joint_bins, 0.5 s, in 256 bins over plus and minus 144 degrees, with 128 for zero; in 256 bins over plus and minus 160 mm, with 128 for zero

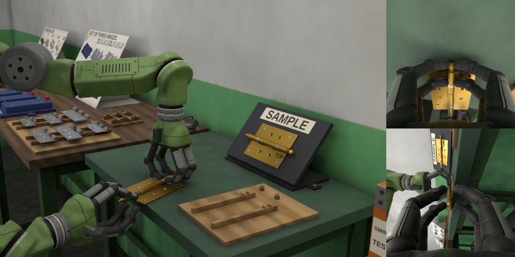R joints -36 -43 2 100 28 44 131, 364 -108 7, 97 24 1, 3 -9 -100, 10, tips 18 -14 146, 18 13 146, -18 15 146, -18 -16 146. L joints -29 4 64 25 142 117 -83, 498 -45 1, -4 -1 -100, 29 -96 0, 5, tips 18 11 130, 18 -10 130, -18 -10 130, -18 13 130. Torso joints 730. Base. Camera 25 -913 415, 50 82 -28, 85 -53 0

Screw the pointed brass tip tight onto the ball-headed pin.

130 128 129 127 118 129 87 36 128 128 128 128 128 128 128 128 128 128 128 128 128 128 128 128 128 128 128 0 128 128 128 128 128 128 128 128 128 128 128 128 128 128 128 128
